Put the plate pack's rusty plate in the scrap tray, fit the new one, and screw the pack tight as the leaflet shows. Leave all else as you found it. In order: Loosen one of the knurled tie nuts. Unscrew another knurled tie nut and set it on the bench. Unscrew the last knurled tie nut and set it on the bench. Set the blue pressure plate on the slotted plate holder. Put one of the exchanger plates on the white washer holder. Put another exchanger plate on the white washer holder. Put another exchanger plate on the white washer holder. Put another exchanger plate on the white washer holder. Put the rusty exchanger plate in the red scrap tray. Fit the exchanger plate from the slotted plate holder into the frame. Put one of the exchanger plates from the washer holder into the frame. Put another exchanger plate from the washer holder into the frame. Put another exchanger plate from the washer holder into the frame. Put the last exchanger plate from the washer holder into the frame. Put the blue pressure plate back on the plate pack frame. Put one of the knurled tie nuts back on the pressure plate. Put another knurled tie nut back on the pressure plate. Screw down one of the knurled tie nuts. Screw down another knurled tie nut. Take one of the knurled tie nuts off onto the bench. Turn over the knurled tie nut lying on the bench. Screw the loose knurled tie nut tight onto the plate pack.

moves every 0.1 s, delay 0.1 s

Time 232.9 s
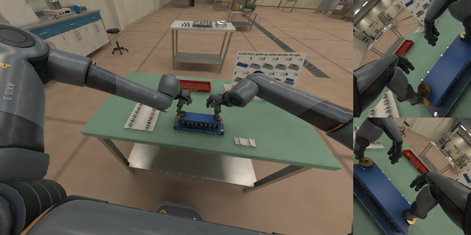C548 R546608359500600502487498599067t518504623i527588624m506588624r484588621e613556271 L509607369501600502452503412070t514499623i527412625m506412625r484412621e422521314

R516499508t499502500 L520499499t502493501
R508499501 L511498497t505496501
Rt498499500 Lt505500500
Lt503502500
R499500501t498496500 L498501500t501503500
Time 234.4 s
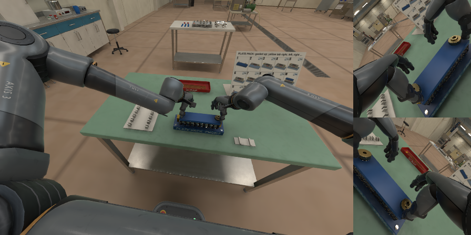C548 R549608354499600503487497599069t516502624i527588624m506588624r484588621e616555267 L508607362501600502451503413072t518501623i527412625m506412625r484412621e417521313

R492501518t501503500 L504500522t498496500
R503500519t500503500 L515499515t499495500
R513500516t500503500 L523499507t501493501
R522500509 L524500495t503494501
R527501499t496500499 L523499484t506494501
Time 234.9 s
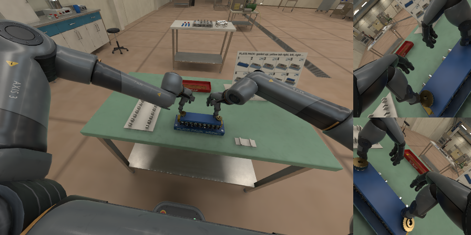C548 R549608361500600502487498599063t520509624i527588624m506588624r484588621e614556270 L512607370501600502451502413068t510497623i527412625m506412625r484412621e424521315

R522500487t496497499 L516499476t510497501
R513500478 L505500472t512503501
R499499477t499493500 L489500480t508508500e487498495
R485499483 L477499492t501505500e482496492
R477500494t501499500 L475501506t498503500
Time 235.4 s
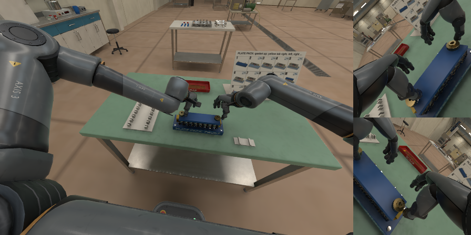C548 R553609355499600503487497599066t515506623i527588624m506588624r484588621e616554265 L512606361501600503451503413064t520492624i527412625m506412625r484412621e419521315

R476500503 L480502516t495502500
R482500504 L486501516t493498500
R490501500t501503501i500498500m500499500 L490500510t493496500i500501500m500501500
R500501493500495500500i499494500m500495500r500495500 L496500499500496500500t499496501r500505500
R510500487500489500500i499494500 L500499491500490500500t501487500i499508500m500504499r501506500
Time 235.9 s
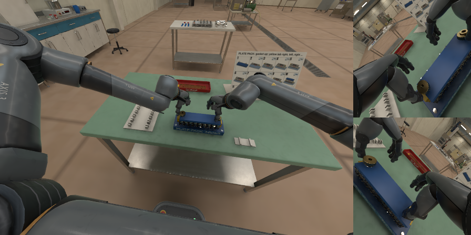C548 R545609353499600502486498599065t516505623i527587624m506588624r484588621e615555267 L505607365501600502452502412068t516497623i527412625m506412625r484412621e416521312

R516500485500485500500i499494500m500490500r501490500 L503499489501486500500t502476499i499513500m500507499
R516501485500483500500t500499500i500495500m500495500r500495500 L504500489500485500500t501497500i500504500m500505500
R511501490500488500500i500495500m500495500r500495500 L505499490500485500500t503507500i500502500m500505501r500504500e511497504
R506501497500495500500t500504500i500498500m500499500r500497500 L506500490500486500500t504495499i500503499m500501500r501507500e513496504
R503500499t501519499i499492499m500496499 L504500490500485500500t502480497i499510498m500503499
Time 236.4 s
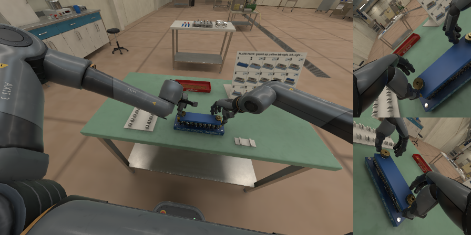C548 R551609347500600502463498593056t517505624i526578625m506578624r485579621e620552258 L506607360501600502475503403055t516491624i526421625m506420625r484420621e420521314

R500500500t500504500i500498500m500498500 L501500490500485500500t503465493i499517497m500507498r500503500
Rt500503500 L500499493500489500500t504462489i498520496m500511498r500503500
Rt500505499i500499500 L501499498t501506501i501493502m500501501r500499500
Rt501521496i499491498m500496499 Lt501513502i501490502r500499500
Rt500502500i500501500m500500501r500499500 Lt502510502i501494501m500498501r500501500
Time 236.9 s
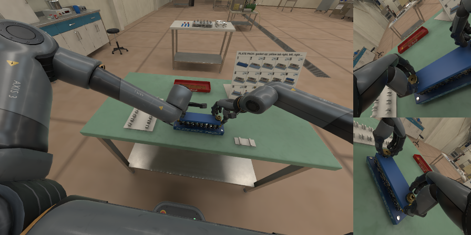C548 R551609347499600502463498593040t517518623i526574624m506576624r485577621e620552258 L506607356501600502494502400030t516475622i526429624m506427624r485424621e423521315

Rt500500501i500498501m500495501r501493500 L500500501500500501500t501502501i500499500m500506500r501508500
Rt499494501i499494501m500490500r501488500 Lt500498500i500501500m500512500r501512500
Ri499489501m500488500r501487500 Lm500511501r501513500
Rt500504499i500498499m500499499r500495499 Lt500497500i500501500m500498500r500502500
Rt502521495i499493497m500497498r500498499 Lt501481496i499510498m500500498
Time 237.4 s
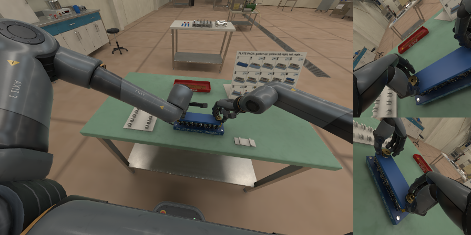C548 R551609347499600502463497593029t517521623i525566625m506566625r486564621e620552258 L506607356500600502494502400034t517480624i526425625m506434625r486437621e423521315

Rt504535489i499485494m500493496 Lt503466489i498520495m500506496r500497500
Rt504533488i499483494m500491497 Lt504461483i498522493m500510496
Rt502522493i499486496m500492497 Lt505465485i499517495m500510497
Rt503524492i499484495m500489497r500498500 Lt505465485i498519494m500513496r500503500
Rt503525491i499483494m500488496
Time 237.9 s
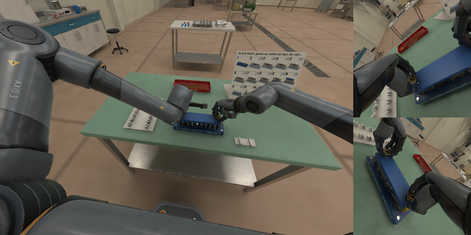C548 R551609347499600502463498593022t516529622i525566624m506568624r486564621e619552258 L506607356500600502493502400022t516471622i525433623m506432624r486434621e423521315

Rt504527490i498481494m500487496r500497500
Rt504528490 Lt506464484
Rt504529488m500486495
R500500501500505500500t504530488i498481493 L500499502500505500500
R500500501500512500500t505531488i498480493 L500499502500512500500
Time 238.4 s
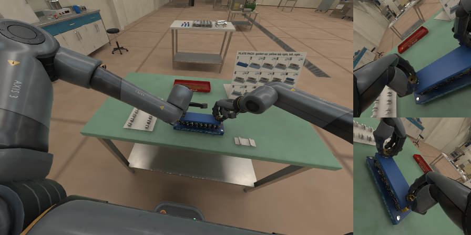C548 R551609347499600502465498594021t516529623i525565624m506567625r486561621e619552259 L506607356500600502491502400022t516472623i525434624m506433624r486437621e422521315

R500500501500517500500t505532487 L499499502500517499500
R499500501500519500500t505534486i498479492m500486495 L500499502500519499500e485497493
R499500501500520500500t506537484i498478491m500485494 L500499502500520500500
R500500501500519500500 L500499502500520500500
R500500502500519500500 L500499502500520500500
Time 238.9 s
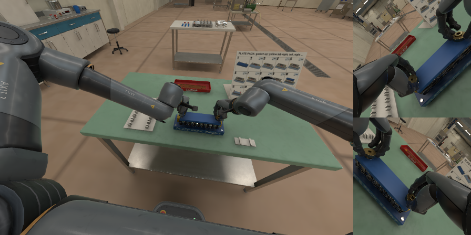C548 R551609347500600502499498600021t516529623i525565624m506567625r486561621e618553262 L506607356501600502459502409021t519472623i525434624m506434624r486437621e415520312

R499500502500519500500 L500499501500520500500
R500500502500519500500 L500499501500520500500e494495495
R500500502500519500500 L501499502500520499500t501465484
R500500502500518500500 L501499501500520499500
R500500502500518500500 L500500501500520500500
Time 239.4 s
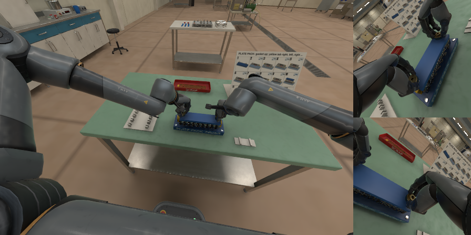C548 R551609348501600502534497594021t516529623i525564624m506567625r486561621e614555270 L506607356502600502429502429021t520471623i525433624m506434624r486437621e412519310

R500500502500519500500 L501500501500520500500e509483497
R500500502500519500500 L500500501500520500500
R500500502500514500500 L500500501500515500500e512483498
hold
Lt500465484
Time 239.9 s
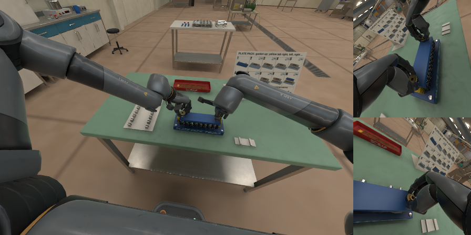C548 R551609348501600502558497581021t516528623i525564624m506567625r486561621e609557276 L505607356502600502413503451021t519471623i525433624m506434624r486437621e416512309

hold
Rt506535485i498480492 Lt500467486i499518494
Rt503518495i499490497m500493498 Lt499483495i499509498m500506498
Rt500499500i500500501m500500501 Lt501500500i500499500m500501500
Ri500501500m500501500r500501500 Lt501501500m500499500r500499500
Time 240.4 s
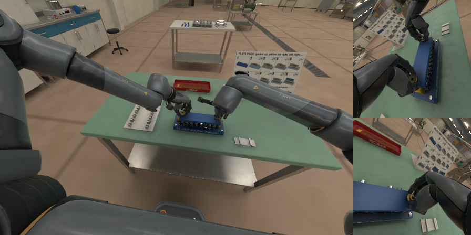C548 R551609348501600502558497581023t516527623i525565625m506568625r486561621e609557276 L506607356502600502413503451023t519472623i525432624m506433624r486437621e416512309

Rt500499500i500501500m500502500r500502500 Lt500501500i500499500m500498500r500498500
R500500500499500500500t500500499i500502499m500502499r500503500 Lt499501500i500498500m500497500r500497500
Rt500498500i500503500m500503500r500504500 Lt499502500i500497500m500497500r500496500
R500500500500500500500t501491500i501509500m500508500r499512500 Lt498509500i501491500m500493500r499488500
Rt502490500m500507500r499512500 Lt498510500r499490500
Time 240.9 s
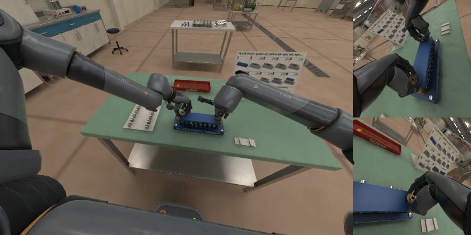C548 R551609348501600502558498581032t516522623i526570625m506572625r486567621e609557275 L506607356502600502413503451033t519477623i526427624m506428624r485430621e417511309

Rt501494500m500504500 Lt498506500i500496500
R500500500t500499500 Li500501500
Ri500501500
Rr500501500
Rt500501500
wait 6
Rt500497500i500504500m500503499r500503500 L501500499500492500500
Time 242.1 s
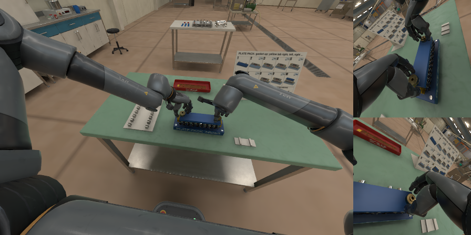C548 R551609348501600502558498582042t517517623i526576625m506576625r485576621e609557275 L506607356502600501413502451042t517483623i526424624m506424624r485424621e417511309

R501500500500499500500t500491500i501509500m500509499r499509500 L501500499500484500500
R504499503500493500500t500488500i501511500m500511500r499511500 L500499501500481500500
R507498507500487500500i501508500 L500499501500481500500
R502499516500485500500e503500496 L501499500501481500500
R494500524500484500500e495506505 L502499499501481500500
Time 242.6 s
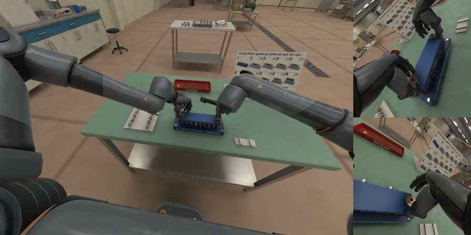C548 R553608351501600502547498588064t516506623i527587625m506587625r484587621e611556273 L506607356501600502431502428042t517483623i526424624m506424624r485424621e412520310

R492500526500484500500e495504506 L501500500500482499500
R498500522501484500500 L499501501500482500500
R507500516501484500500t499504501 L501500500500481500500
R515501508500484500500t499504501 L503500499500481500500
R518501499500485500500t496504500 L502500499500481500500e513499506
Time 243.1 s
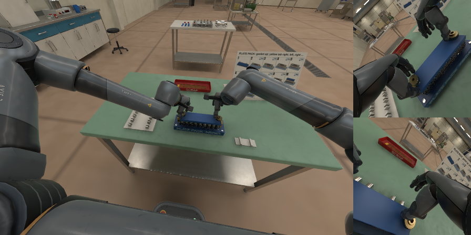C548 R552608362500600502519498598065t522506624i527587625m506588625r484588621e612556273 L506607356501600502461502408042t517483623i526424624m506424624r485424621e416522312

R516502491500484500500t494499499 L502500499500482501500
R508502484500484500500t495495499 L502499499501482501500
R498501480500485500500t497493500 L500499499501483500500
R488500481500489500500t499495500 L499499499500489500500
R483500485500493500500t500497500 L499500500
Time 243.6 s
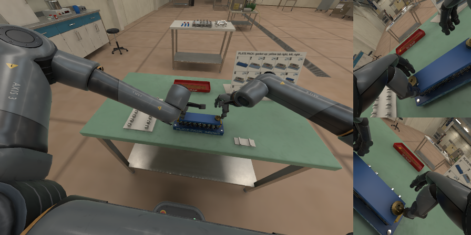C548 R555609356500600502491498600065t514506624i527587625m506588625r484588621e616555264 L506607356501600503492503400042t517483623i526424624m506424624r485424621e421523316

R488500488t501498500 L499501501
R496500489500498501500t502499500i500497500m500497500r500497500
R500500490500493501500t502500500i500495500m500495500r501495500
R502501491499487500500i499492500m500493500r501492500
R502501492499484500500i500495500r500495500
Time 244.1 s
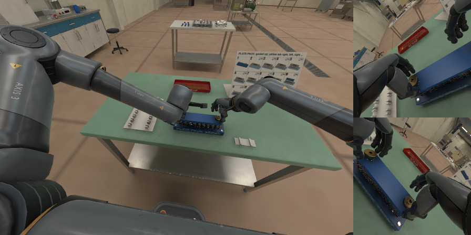C548 R551609349499600503479497598064t516504624i527584625m506584625r484584621e618554261 L506607356500600502494502400042t517483623i526424624m506424624r485424621e422523315

R501501493500485500500i500495500m500495500r500495500 L500500500
R500500496500491500500t500501500i500499500m500498500r500496500
R500500499500497500500t501512500i500495499m500497499
Rt500503500i500498500m500498500
Rt500506500i500495500m500495500r500496500 Lt500497500i500502500m500503500r500503500
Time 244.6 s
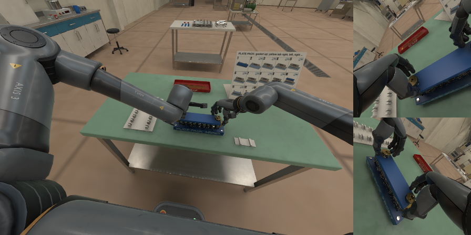C548 R551609347499600502463498593051t517510624i526577624m506578624r485577621e619553258 L506607356500600502494502400042t517483623i526424624m506424624r485424621e422523315

Rt500507500i499491500m500490500r501491500 Lt500491500i499507500m500508500r501509500
Rt500512500i499489500m500488500r501489500 Lt500488500i499511500m500512500r501513500
Rt500512500i499489500m500488500r501489500 Lt500489500i499511500m500512500r501513499
Rt500511500i500496500m500495500r500496500 Lt500499500i499509500m500505500r501506499
Rt500511500i500502500m500501500r500496500 Lt501494498i500502499m500502498r500502500
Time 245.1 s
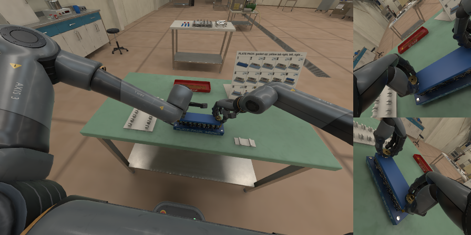C548 R551609347499600502463498593027t517522624i525566625m506566625r486564621e619553258 L506607356500600502493502400025t517475624i525434625m506434626r486438621e422523315

Rt500505499i500495499m500496499r500495500 Lt502477493i499509497m500506497
Rt502519494i499485496m500491497 Lt504463485i499517493m500510495
Rt504531487i498476492m500485495 Lt503469489i499516495m500509497
Rt505536484i498475490m500485494 Lt504472491m500511497r500502500
Rt505538483i498474489m500483493r500499500 Lt505469488i499518494m500512496
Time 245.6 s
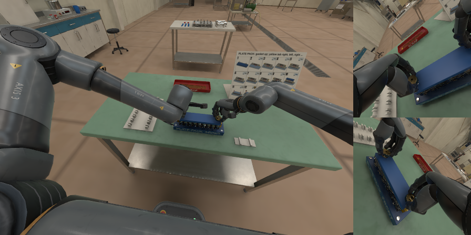C548 R551609347499600502463498593022t517527623i525565625m506565625r486559621e619553258 L506607356500600502493502400022t516473623i525434624m506434625r486438621e422523315

Rt504531488i498477491m500485494r500497500 Lt505465486i498520493m500513495
Rt503525491i498480493m500486495 Lt504471490i499516495m500511496
Rt504526491 Lt504471489i499517494
Rt504530488i498478492 Lt505467486i498519493m500512495
R501500499500501500500t505536484i498475490m500484493 L500500501500501500500t506462482i498522491m500514494
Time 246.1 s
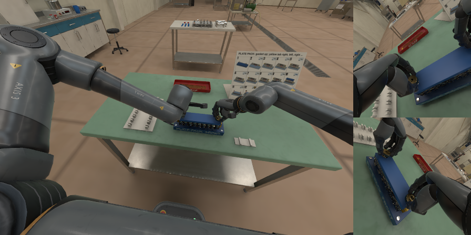C548 R551609347499600502463498593022t516527623i525565625m506565625r487556621e619553258 L506607356500600502493502400022t516473623i525435624m506434625r486440621e422523315

R500500500500508500500t506537484i498474490m500483493 L500500501500507500500
R500500500500515500500 L499500500500515500500t506462483
R500500500500518500500 L499500500500519500500e487497493
R500500500500519500500t505533487i498476491m500484494 L500500500500519500500
R501500500500520500500t505532488i498477491m500485494 L501500500500520500500
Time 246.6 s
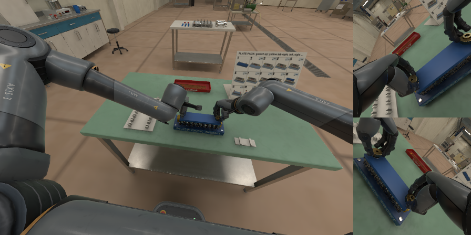C548 R551608347500600503487497599021t516527623i525565625m506565626r487556621e619553260 L506607356500600502469502405021t520472623i525434624m506435624r486440621e417522313

R501500500500519500500t505526491i498480493m500486495 L501500500500520500500
R500500500500519500500t505529489i498478492m500486494 L501500500500520500500
R500500500499519500500t504525492i498481494m500487495 L501500500500520500500t500463484
R500500500499519500500 L501500499500520500500e494494495
R500500500500519500500t504528490i498479492m500486494 L500500499500519500500
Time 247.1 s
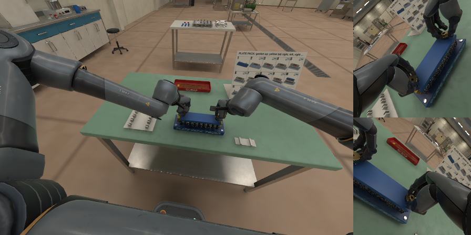C548 R551608347500600502523498597022t517526623i525565625m506565626r487556621e616555266 L506607356501600502437502422021t520472623i525435624m506434625r486440621e412521310

R500500499500519500500t504532488i498477491 L500500500499519500500
R500500499500519500500t505533487m500486494 L500500499499520500500
R500500499500519500500t505534487i498476491 L500501499500520500500t499463484
R500500499499517500500t505534486 L500501499500518500500e515479498
R500500499499510500500t504531488i498478491 L500500499500511500500
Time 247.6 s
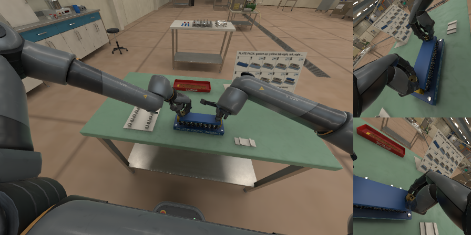C548 R552609347501600502555498583022t517527623i525565625m506564625r487556621e611558274 L506607355502600502415503448021t520471623i525435624m506434625r486440621e415514309

Rt504532488i498477491
R500500499t504533487
L500500500500501500500t498464483i498521492m500515494
R500500499500500500500
hold
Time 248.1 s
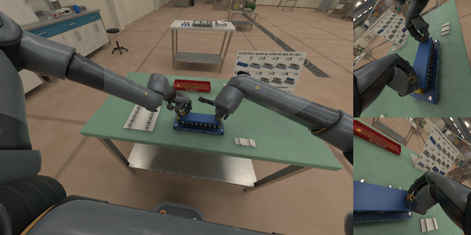C548 R551608348501600502558498581022t517527623i525565625m506564625r487556621e610558275 L506607355502600501413503451020t518471623i525436624m506433625r486440621e416512309

hold
R500500500500500500500
hold
hold
hold
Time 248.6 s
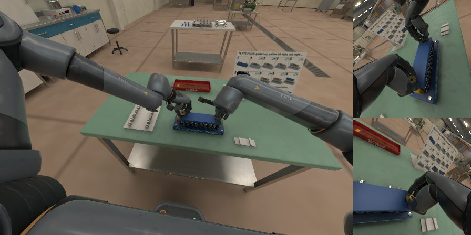C548 R551609348501600503559497581022t517526623i525565625m506564625r487556621e610558275 L506607355502600501413503451020t517471623i525436624m506433625r486440621e416512309

hold
hold
hold
hold
hold
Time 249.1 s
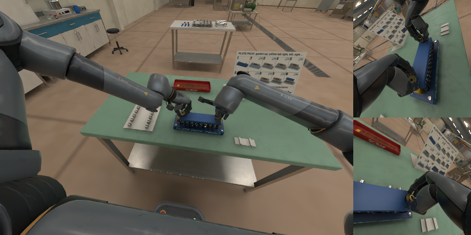C548 R551609348501600503558497581022t517526623i525565625m506564625r487556621e610558275 L506607355502600501413503451020t517471623i525436624m506433625r486440621e416512309

Rt502517495i499488496m500493497 Lt499481494i499510497m500509497
Rt501500500i500499500m500499500 Lt501500500i500501500m500501500
R500500499499499500500t500499500i500501500m500501500r500501500 Lt500501500i500499500m500499500r500499500
Rt500499500i500501500m500502500r500502500 Lt500501500i500498500m500498500r500498500
Rt499499500i500501500m500502500r500503500 Lt499501500i500498500m500498500r500497500
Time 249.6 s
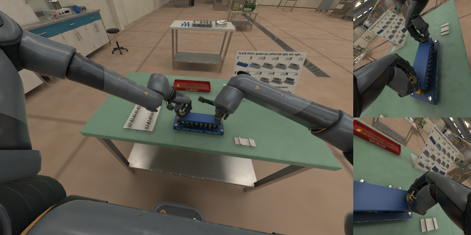C548 R551608347501600502558498582026t517524624i525567626m506566626r487557621e610558275 L506607355502600501413503451025t518474623i525434624m506431625r486439621e416512309

Rt500498500i500502500m500502500r500504500 Lt499501500i500498500m500497500r500496500
Rt500493500i501508499m500509499r499513500 Lt499509500i501491500m500493500r499489500
Rt500493500i501511499m500510499r499513500 Lt499510500i501488500r499489500
Rt500495500i501507499m500507499r499512500 Lt500507500i501491500r499490500
Ri500502500r499508500 Lt500502500i500498500
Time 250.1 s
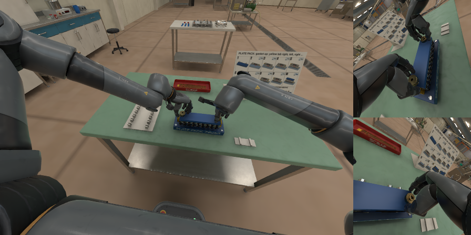C548 R551609347501600502558498582043t517518624i526577625m506576625r485572621e610558274 L506607356502600502413503451044t517483624i526422624m506424625r485426621e416512308

Ri500499500 Li500502500
Lm500500499
Ri500499500
Rt500501500m500499500
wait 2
Rt500494500i501506500m500506500r499506500 L500500500500492500500
R500500501500499500500t500489500i501511500m500512500r499511500 L501500500500484500500
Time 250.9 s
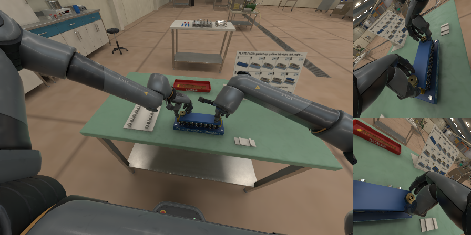C548 R551609347501600502558498582042t517517624i526576625m506576625r485576621e610558275 L506607355502600502413502450043t517483624i526424624m506424624r485424621e415514309

R503499505500494500500t500489500i501511500r499511500 L500500500500481500500
R505498510500488500500 L500499500500481500500
R500499518500484500500 L501500500501481500500
R493500525500484500500 L501500500501481500500
R493500526501484500500 L501500501500481500500e504503504
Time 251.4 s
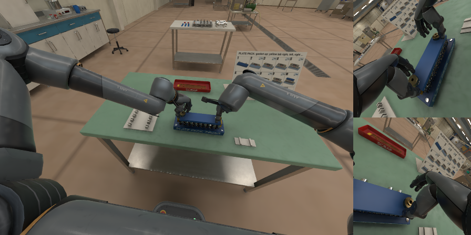C548 R552608354501600501542498591066t517505624i527588625m506588625r484588621e610557275 L506607356501600502436502423043t517483624i526424624m506424624r485424621e411521311

R498500522501484500500 L500500501500482500500
R507500515501484500500 L501500500500482500500
R514500508500484500500t498503500 L502500499500481500500
R517500499500484500500 L502500499500481500500e513499506
R516501490500484500500t494497500 L502500499500482500500
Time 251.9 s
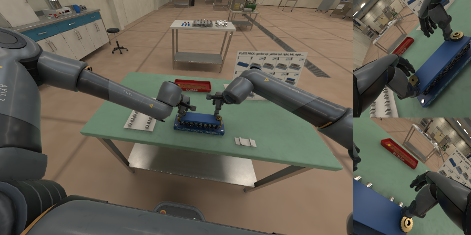C548 R554608362501600502513498599062t519509624i527588625m506588625r484588621e613556271 L506607356501600502467502406043t517483624i526424624m506424624r485424621e417522313

R507501483500484500500t496495500 L501499500501482501500
R497500480500485500500t498494500 L500499499501482501500
R487500482500489500500t499496499 L499499499500489500500
R483501486500493501500t501497499
R488501488t502499500 L499501501
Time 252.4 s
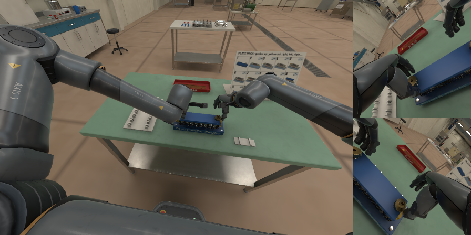C548 R553608354500600502488498599067t514504623i527588625m506588625r484588621e616554264 L506607356500600502494502400043t517483624i526424624m506424624r485424621e421523316

R497500488500498500500i500498500m500497500r500497500
R501500490500493500500t502501501i500496500m500495500r500495500
R502500491499487500500t501501500i499493500m500493500r501492500
R501501492499484500500i499490500r500495500
R501501494500485500500t500499500i500495500m500495500r500495500
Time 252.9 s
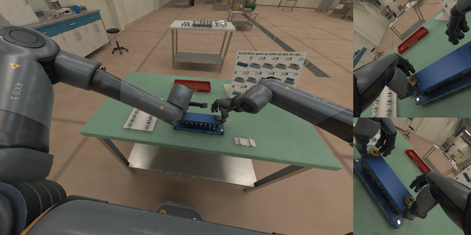C548 R551608349499600502473498596061t517505624i527582625m506582625r484582621e619553260 L506607356500600502493502400043t517483624i526424624m506424624r485424621e422523316

R500501496500491500500t500499500i500495500m500495500r500495500
Rt501511500i500496499m500497499
Rt500503500i500498500m500498500r500498500
R501500500500500500500t500506500i500497500m500496500r500496500 Lt500497500i500502500m500502500r500503500
Rt500508500i499492500m500491500r501491500 Lt500492500i499508500m500508500r501509500
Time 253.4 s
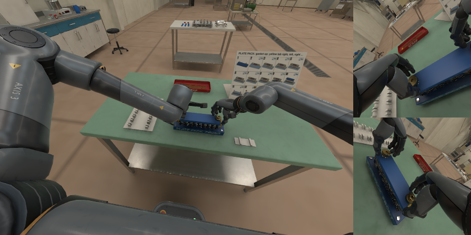C548 R551609347499600502463498593050t517510624i526576625m506577624r485577621e619553258 L506607356500600502493502400043t517483624i526424624m506424624r485424621e422523315

Rt500513500i499488500m500488500r501488500 Lt500488500i499511500m500511500r501513500
Rt500512500i499488500m500488500r501488500 Lt500489500i499511500m500511500r501512500
Rt500512500i500495500m500495500r500495500 Li500504500r500504500
Rt500511500i500501500m500502500r500496500 Lt501487496i500505498m500501499
Rt500506499i500495499m500497499r500496500 Lt503472490i499513495m500505497
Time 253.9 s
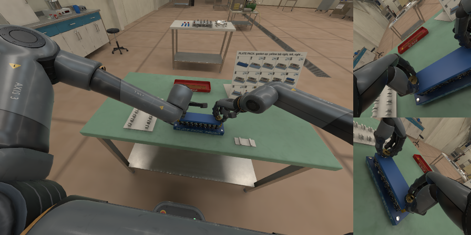C548 R551609347499600502463498593025t517524624i525565625m506566625r486563621e620553258 L506607356500600502493502400025t517475624i525434625m506434625r486437621e422523315

R500500499t502517495i499485496m500491497r500495500 Lt505462482i498520492m500509495
Rt503529488i498476491m500485494 Lt505464484
Rt504536484i498473489m500484493 Lt506463483i498523491m500514495r500503499
Rm500485494 Li498523492
Rt506537484i498474490m500483494r500497500
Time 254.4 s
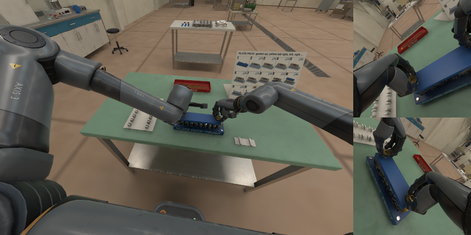C548 R551609347499600502463498593021t516527623i525564625m506566625r486558621e620553258 L506607356500600502493502400022t516471623i525434624m506432624r486438621e422523316

Ri498474489m500482493 L499499502500499500500r500501500
Rr500498500
Rt506535485
Rt506534486i498475490m500483493
R500500500500505500500t506532487i498476491 L499500501500505500500
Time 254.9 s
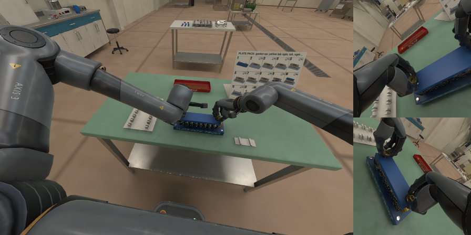C548 R551609347499600502463498593021t516527623i525564625m506566625r487555621e619553258 L506607356500600502494502400022t516472623i525435624m506433624r486439621e422523316

R500500500500513500500m500484494 L499500501500512500500
R500500500500518500500t505531488i498477491 L499500501500517500500e488497494
R500500500500519500500t504530488i498478491m500485494 L499500501500519500500
R500500500500519500500t504529489 L500500501500520500500
R500500500500519500500t504528490i498479492m500486494 L500500500500520500500
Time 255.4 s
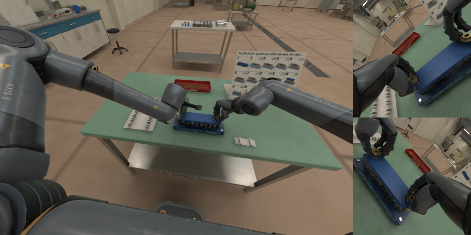C548 R551608347500600503488497599021t517527623i525564625m506565626r487555621e619553261 L506607356501600502469502405021t521471623i525435625m506434624r486439621e416522313

R500500500499519500500t504528490 L500500500500520500500
R500500500499519500500 L499500501500520500500t499464483
R500500500500519500500 L499500501500520500500e494494495
R500500500500519500500 L499500501500520500500
R500500500500519500500 L499500501500520500500t497465484
